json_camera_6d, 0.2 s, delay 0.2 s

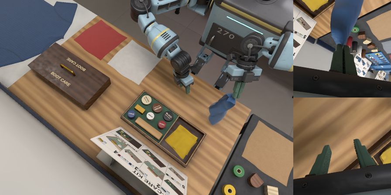R 204 -50 983, 25 54 80, 46 66 -59, 47. L 367 -10 749, -2 86 50, 100 -2 8, 2. Base. Camera 969, 6 -42 -91
{"right": {"position": [0.204, -0.050, 0.983], "rotation": [0.851, -0.518, 0.084, 0.462, 0.663, -0.589], "gripper": 0.047}, "left": {"position": [0.367, -0.010, 0.749], "rotation": [-0.080, -0.504, 0.860, 0.997, -0.020, 0.081], "gripper": 0.002}, "base": [0.000, 0.000, 0.000]}

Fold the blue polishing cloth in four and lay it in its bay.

{"right": {"position": [0.208, -0.046, 0.976], "rotation": [0.921, -0.380, -0.086, 0.230, 0.707, -0.668], "gripper": 0.050}, "left": {"position": [0.367, -0.007, 0.748], "rotation": [0.015, -0.502, 0.865, 0.996, 0.085, 0.032], "gripper": 0.005}, "base": [0.000, 0.000, 0.000]}
